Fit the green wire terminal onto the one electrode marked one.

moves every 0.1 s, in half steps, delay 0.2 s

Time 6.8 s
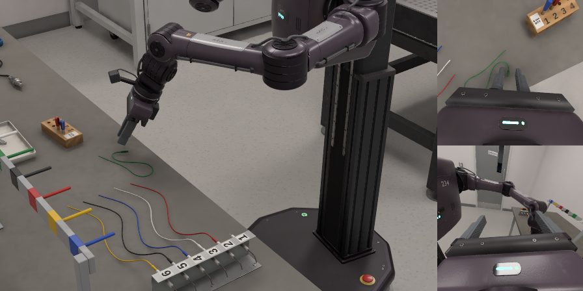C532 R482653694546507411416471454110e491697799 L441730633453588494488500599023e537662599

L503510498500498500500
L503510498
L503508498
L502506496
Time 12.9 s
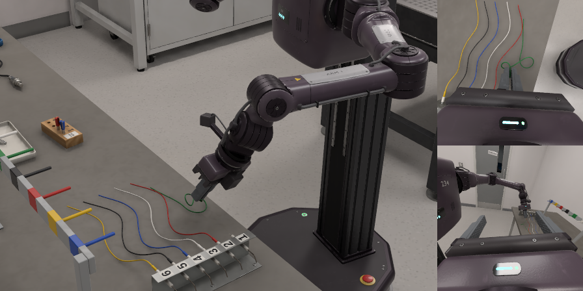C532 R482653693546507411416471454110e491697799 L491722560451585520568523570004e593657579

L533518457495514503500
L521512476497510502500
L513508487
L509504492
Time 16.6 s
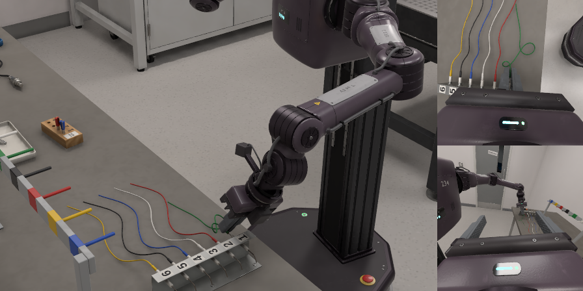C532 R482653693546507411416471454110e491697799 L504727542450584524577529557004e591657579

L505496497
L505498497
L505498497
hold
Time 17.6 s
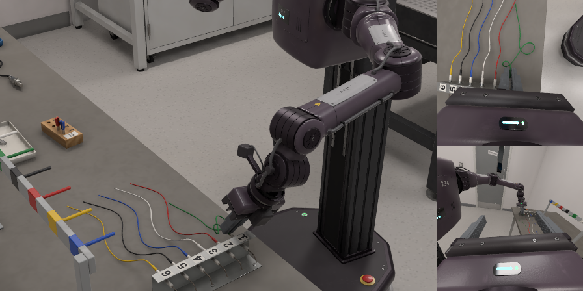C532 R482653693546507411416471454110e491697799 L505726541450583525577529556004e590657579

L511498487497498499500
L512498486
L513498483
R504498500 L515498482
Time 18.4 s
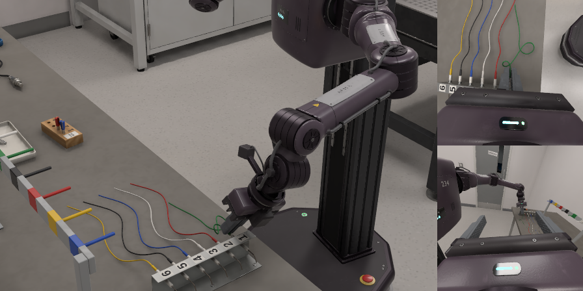C532 R482653694546507411416471454110e491697799 L505726541450583526578529556004e589657579

L505500497
hold
R503498501
L506498494497496499500
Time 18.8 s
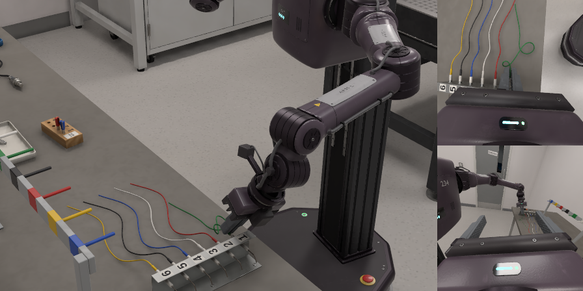C532 R482653693546507411416471454110e491697799 L505726541451583525578529556004e590657579

L509498492496496498500
L510498489496496498500
L511498487
R503498501 L512498486496496498500
L513498483495496499500
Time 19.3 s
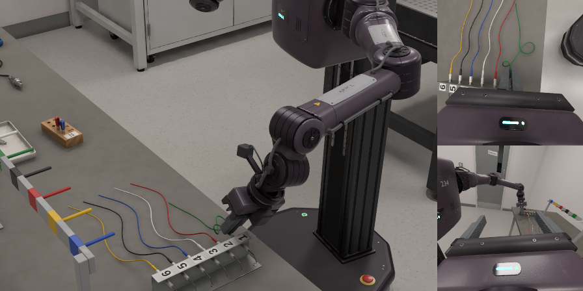C532 R482653693546507411416471455110e491697799 L505726541451584524577529557004e590657579

R504500500 L515498482495496499500
L517498481
L515498479
R505498497 L519500477
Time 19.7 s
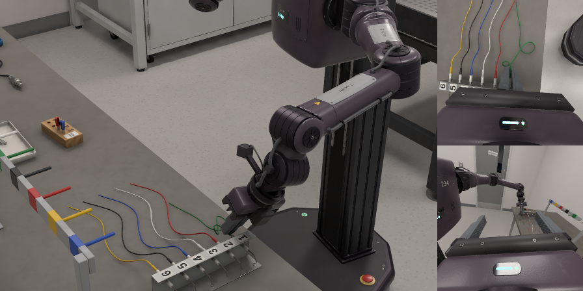C532 R482653694546507411416471454110e491697799 L505726541451584523577529557004e590657579

hold
L515500482
hold
hold
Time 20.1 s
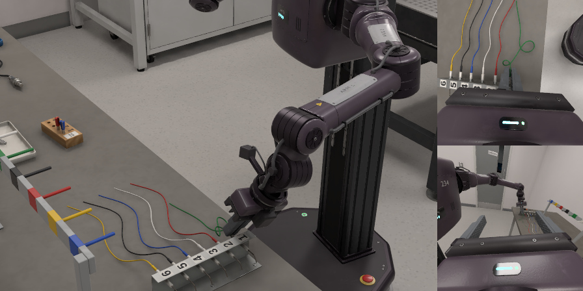C532 R482653693546507411416471454110e491697799 L506726539451584523577529557004e590657579

hold
L511500487
L506500494
L503500498
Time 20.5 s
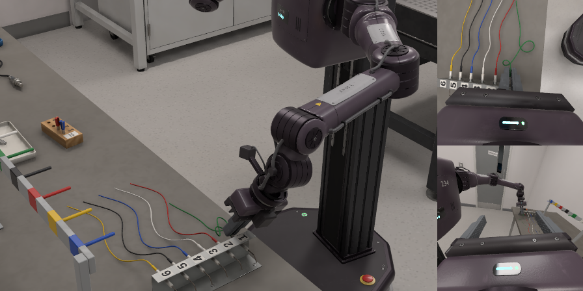C532 R482653694546507411416471454110e491697799 L506726539451584523577529557004e590657579

L503500501
L503500501
hold
L501500502
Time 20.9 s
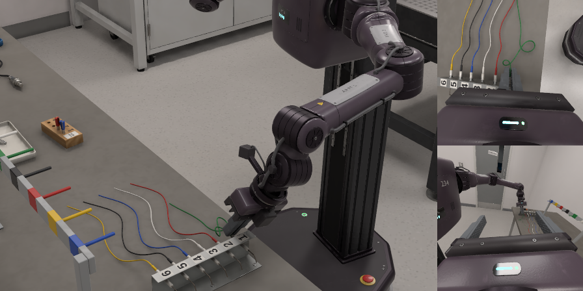C532 R482653693546507411416471454110e491697799 L506726539451584522576529557004e591657579

hold
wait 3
L499500503
hold
hold
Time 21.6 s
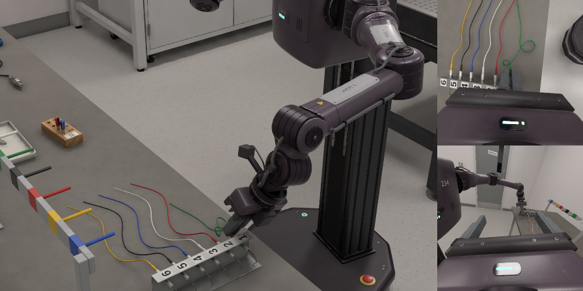C532 R482653693546507411416471454110e491697799 L506726539451585521576529558004e591657579

hold
hold
L498500504
hold
hold
L501498502
hold
hold
hold
L499498503500500500516
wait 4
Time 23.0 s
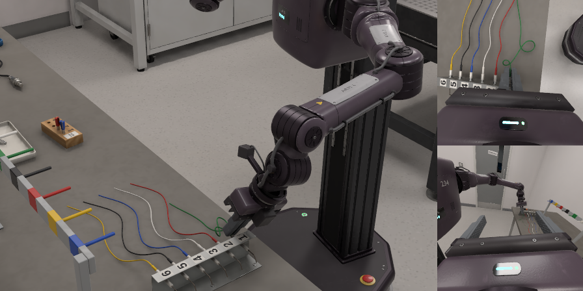C532 R482653693546507411416471454110e491697799 L506726539452585522576529558004e591657579

hold
L504496502
L507486503
L508470505
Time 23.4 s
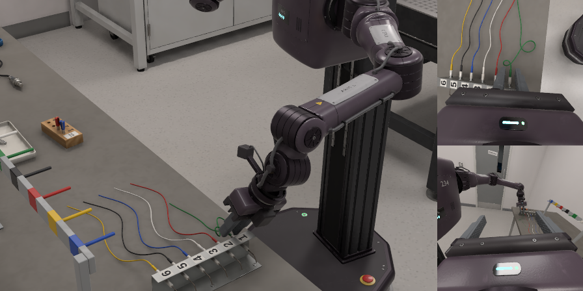C532 R482653693546507411416471454110e491697799 L506726539452585522576529558020e591657579

L508450509
L504434511
L498432513
L493438516
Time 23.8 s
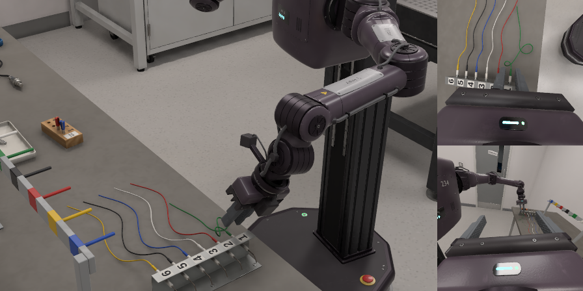C532 R482653693546507411416471454110e491697799 L507719540451585521576529558020e593655579

L494450513e496478500
L496464509e494476501
L499478505
hold
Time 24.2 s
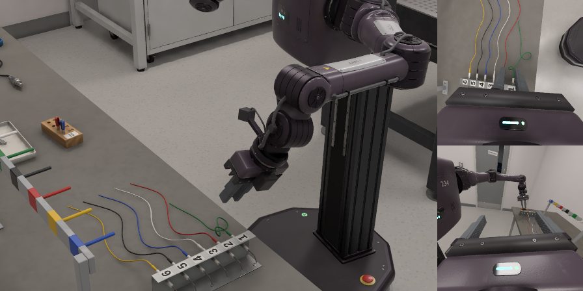C532 R482653693546507411416471454110e491697799 L506707542451585521576529558020e593651579

hold
hold
hold
hold
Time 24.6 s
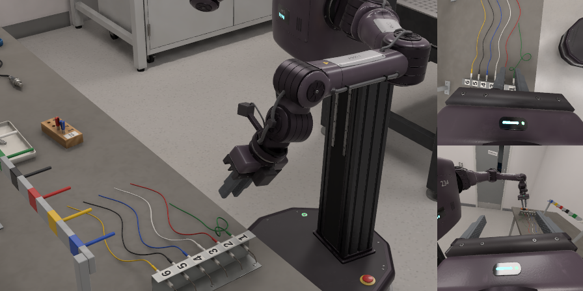C532 R482653693546507411416471454110e491697799 L506705542452585522576529558020e593650580

hold
hold
hold
hold
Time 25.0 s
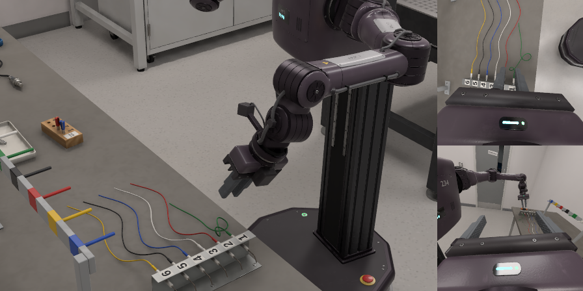C532 R482653693546507411416471454110e491697799 L506705542452585522576529558020e593650580

hold
hold
hold
hold
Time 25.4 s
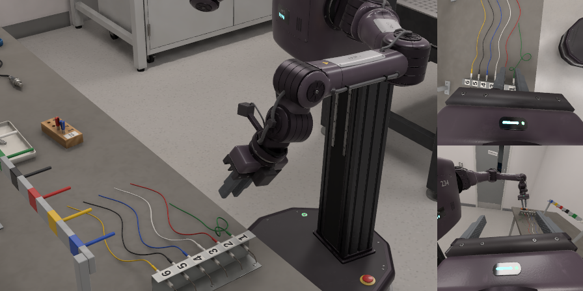C532 R482653693546507411416471454110e491697799 L506705542452585522576529558020e593650580

done
